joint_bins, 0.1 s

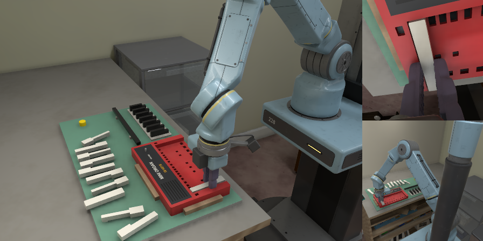R joints -7 44 17 103 -30 41 24, 550 168 47, 1 1 -100, 2 -100 -1, 12. Torso joints 524. Base. Camera 855 626 514, -39 -78 -49, -90 44 0

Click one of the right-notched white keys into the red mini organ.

128 128 128 128 128 128 128 95 128 128 128 128
